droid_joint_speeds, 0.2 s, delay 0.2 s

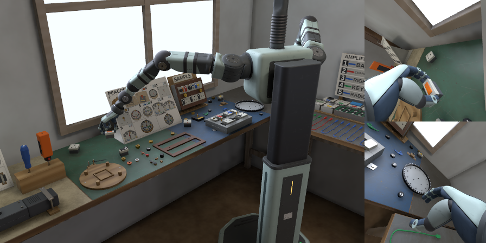R joints 125 28 -4 125 -6 37 -31, 439 -276 114, 0 1 -100, 100 0 0, 54, tips 13 6 104, 20 72 105, 6 73 105, -8 34 55. L joints 115 63 -2 59 32 -3 8, 348 747 109, 0 0 -100, -3 -100 0, 40, tips 13 -12 104, 20 -64 105, 5 -65 105, -8 -35 48. Torso joints 817. Base. Camera -1175 841 800, 87 -28 -40, -31 -95 -2

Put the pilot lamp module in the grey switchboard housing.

[0.00, 0.00, 0.00, 0.00, 0.00, 0.00, 0.00, 0.33, 0.000, 0.000, 0.000, 0.000, 0.000, 0.000, 0.000, 0.000, 0.000, 0.000, 0.000, 0.000, 0.06, 0.00, -0.02, 0.04, 0.03, 0.02, 0.00, 0.70, -0.005, 0.011, 0.008, 0.001, -0.007, 0.004, 0.000, 0.000, 0.000, 0.000, 0.000, 0.000, 0.000, 0.000, 0.000, 0.00]
